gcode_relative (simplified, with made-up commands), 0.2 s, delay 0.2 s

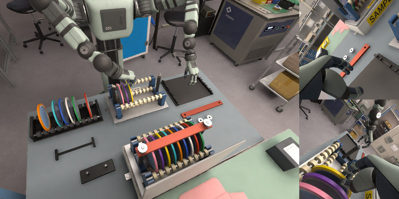R 514 -51 162, -3 6 -100, 4 100 6, 3, tips 13 31 104, 20 46 106, 6 47 105, -8 35 50. L 552 297 117, 0 -1 -100, -100 0 0, 41, tips 12 -13 104, 20 -66 105, 5 -66 105, -8 -34 55. Base. Camera 1041 -228 734, -55 32 -77, 41 91 9

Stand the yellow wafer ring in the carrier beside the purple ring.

T1 G91 G1 X-0.1 Y0.2 Z-1.2 A0.0 B0.0 C0.0 S0.0
T1 M100 (thumb) 0.4 -4.1 1.5
T1 M100 (index) 0.7 1.8 0.6
T2 G91 G1 X0.0 Y0.0 Z0.0 A0.0 B0.0 C0.0 S41.5
